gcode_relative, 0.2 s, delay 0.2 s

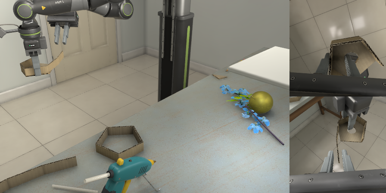R 460 -108 122, 52 48 -71, 68 -73 0, 20. L 600 -40 62, 0 0 -100, -41 -91 0, 35. Camera 966 861 445, -62 -62 -48, -71 71 0

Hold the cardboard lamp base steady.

T1 G91 G1 X0.2 Y0.0 Z-0.4
T2 G91 G1 X0.3 Y-1.1 Z-0.2 A0.1 B0.0 C-0.3 S32.6
